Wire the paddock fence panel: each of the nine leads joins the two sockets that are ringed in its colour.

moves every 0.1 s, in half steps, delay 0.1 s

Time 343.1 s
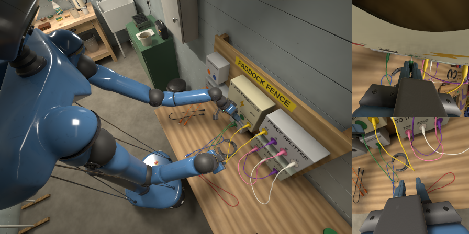C556 R526704314538587532542514410030e434693295 L561712376558578478537450421011e447663391

L516496508
L517496511500498496500
L520496513
L524494514503498495500
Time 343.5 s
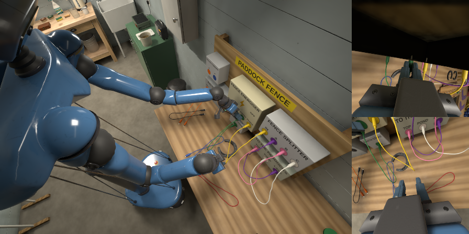C556 R526704313538587532542514410030e434693295 L563712377559578478537450422011e449660391

L524494514503496495500
L526494515
L522494514
L515496510500498496500
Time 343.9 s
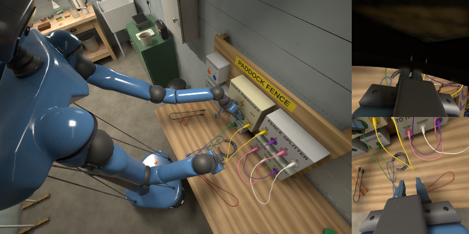C556 R525703313539586532542514410030e434693295 L564712378558578478537450421011e451657392

L507498504
L505498503502498496500
L505498503501498498500
hold
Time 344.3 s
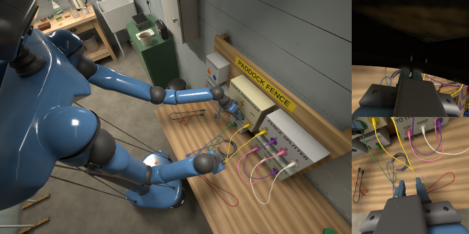C556 R526704314538587532542514410030e435693295 L564712378559578478537450421011e450659392

hold
L502502501500500500500
hold
hold
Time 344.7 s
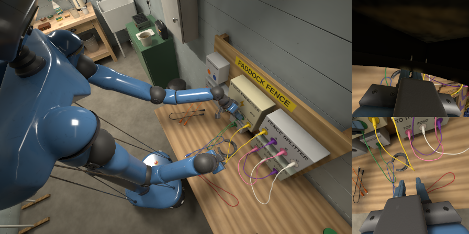C556 R526704313538587532542514410030e435693295 L564712378559578478537450422011e450659392

hold
hold
L500500500
hold
hold
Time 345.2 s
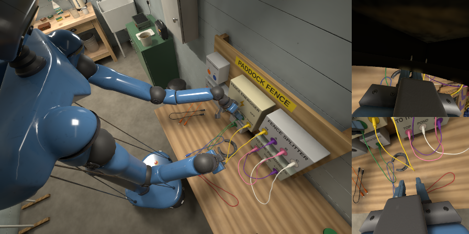C556 R526704313538587532542514410030e434693295 L564712378559578478537450422011e450659392

hold
L500500500500500500519
hold
hold
hold
